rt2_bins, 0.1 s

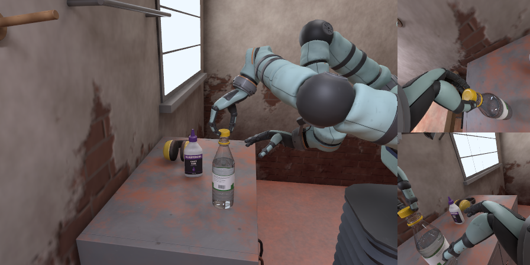R 464 -44 1062, 84 34 -43, 38 -93 1, 81, tips 13 -11 103, 18 89 104, 3 90 105. L 551 14 1134, 0 0 -100, -83 -56 0, 25, tips 14 -18 105, 20 -55 105, 6 -56 105. Camera 488 734 1383, 17 -93 -33, -98 -18 -1

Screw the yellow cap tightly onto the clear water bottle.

0 127 133 128 130 124 127 2 128 128 128 128 128 128 128 128 128 128 128 128 128 128 128 223 128 128 128 128 128 128 128 128 128
